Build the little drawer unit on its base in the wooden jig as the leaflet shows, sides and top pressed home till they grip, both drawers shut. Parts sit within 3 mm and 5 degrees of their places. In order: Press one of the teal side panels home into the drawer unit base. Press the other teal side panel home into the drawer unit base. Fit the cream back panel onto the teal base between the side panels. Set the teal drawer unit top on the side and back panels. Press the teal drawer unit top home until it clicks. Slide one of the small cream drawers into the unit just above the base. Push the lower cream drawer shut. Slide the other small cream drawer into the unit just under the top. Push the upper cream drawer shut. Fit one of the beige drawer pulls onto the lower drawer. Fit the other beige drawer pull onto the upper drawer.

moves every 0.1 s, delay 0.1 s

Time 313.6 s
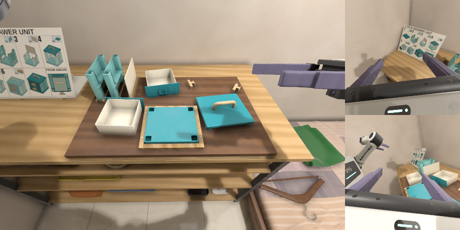C547 R548542318401507516517540590128e610590255 L358520300451550571578488562128e451500294

hold
Le497504503
Le492511507
Le489516509
R503502500501500498500 L502502504500501500500
R509504501502501494500 L507506513499503500500
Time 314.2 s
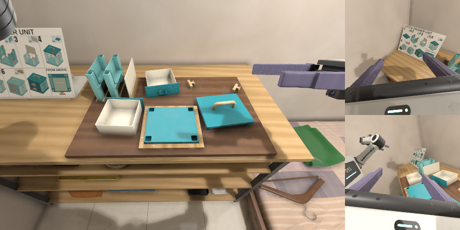C547 R548542318402508516517540590128e610590255 L358521301451550572578488562128e449506297

R517508501504503489500 L515512524498505499500
R525513502505504482500 L521517535496506499500
R534517503506506475500 L525521543496508499500e526528504
R542520504506509470500 L528523546496509499500e522534504
R543520503504511469500 L528524547495509499496e514546506
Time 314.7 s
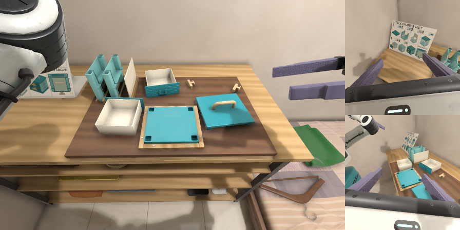C547 R564550320414543528539520590128e622578252 L370530320461556574585491552128e460519299

R540517503502511472500e527465481 L528524547495510499500e506555506
R533514503500510477500e524466479 L528524547496510499467e500556503
R523510502500507484500e515476486 L528523547496510499500e500549499
R513505501500504490500e507487494 L528523547496510499460e497545497
R506502500 L528523548496509500460e498536495
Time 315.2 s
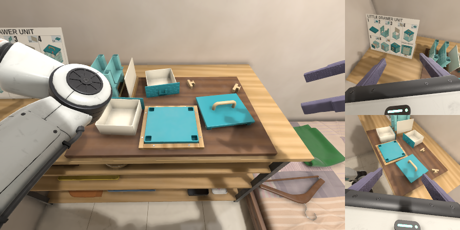C547 R580557321441570540556500583128e632564244 L386544347476563573593494536088e461547300

L528523547496509500460e499526495
L528522547496510500468e495523496
L527523547496510501486e497515497
L527523547496509501500e501506498
L528521547497509501500
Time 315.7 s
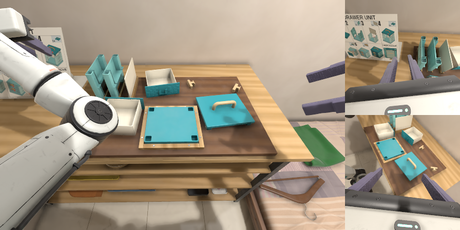C547 R580557321442571540557500582128e632563244 L402558373488571570598497520034e461557298

L527521546497509501500
L526521546496509501500
L525520544497509501500
L521516538498507501500
L515511528499505501500
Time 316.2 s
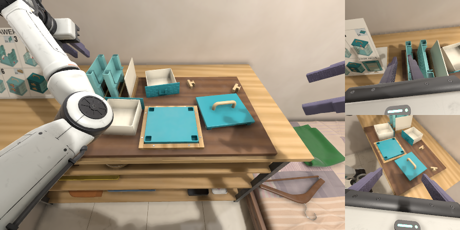C547 R580557321442571540557500582128e632564244 L417570397498576564600499504034e457554300

L508505518500504501500
L502500508
hold
hold
hold
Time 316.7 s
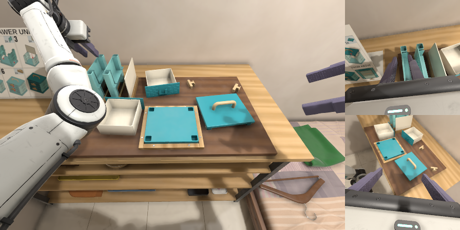C547 R580557321442571540557500583128e632564244 L419572402499576564600500501034e455553301

hold
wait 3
L508499501
L517499501
L526499500
L531500500e514507495
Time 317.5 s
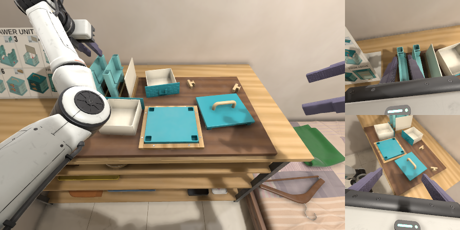C547 R580557321442571540557500583128e632564244 L426571402500576564600500501034e460553300

L527500500e507510496
L519501500e502509497
L510501500
L503500500
hold
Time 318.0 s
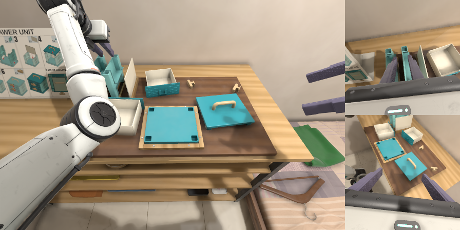C547 R580557321442571540557500582128e632564244 L435572402499576564600500501034e462557298

hold
L499500499496500500500
L500500499493500500500
L500500499495500500500
hold
hold
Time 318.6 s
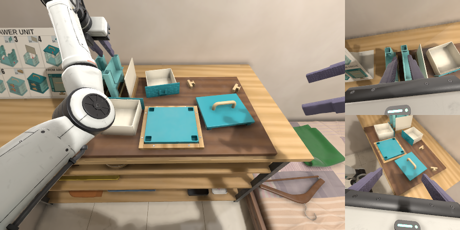C547 R580557321442571540557500582128e632564244 L435572401499581559600500501034e460553300

hold
hold
hold
L501501500
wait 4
Le492503501
Le489507501
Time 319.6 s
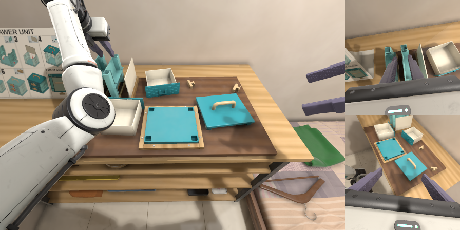C547 R580557321442571540557500583128e632564244 L435572401499581559600500501034e460553300

L500500501501500500500e488511500
L500500501504500500500e497514497
L501499501508500500500e507517494
L501499502509500500500
L500500502508500500500
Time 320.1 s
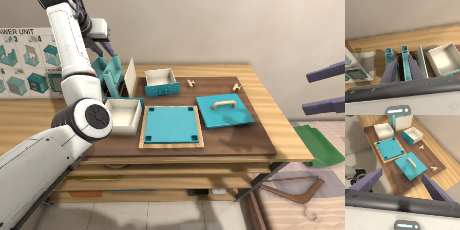C547 R580557321442571540556500583128e632564244 L435572402499576565600500501034e459561298

hold
L500500500
hold
hold
hold
L491500500498500500500
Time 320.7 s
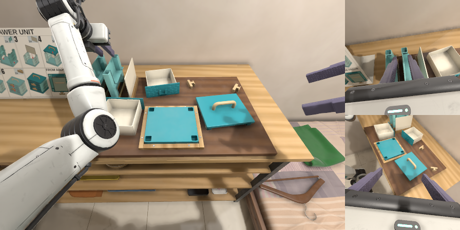C547 R580557321442571540557500582128e632564244 L435572402499572569600500501034e460563297

L482500499496500499500
L473500498494500499500
L467501498492500500500
L471501499493500500500e483477509
L480501499495500500500e492480506
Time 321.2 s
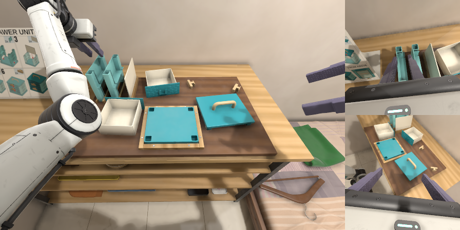C547 R580557321442571540557500582128e632564244 L421572401500580561600500501034e450554301

L491500499
L497499499499500500500
hold
L500500500
hold
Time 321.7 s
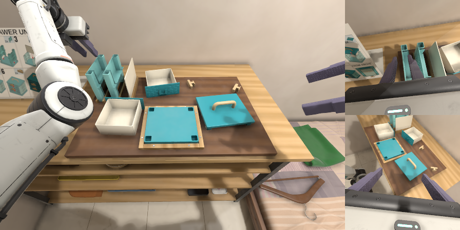C547 R580557321442571540557500583128e632564244 L418572401500581558600499501034e449551302

hold
L500499501504500500500
L501499502508500501500
L501500502509500501500
L500499501509500500500
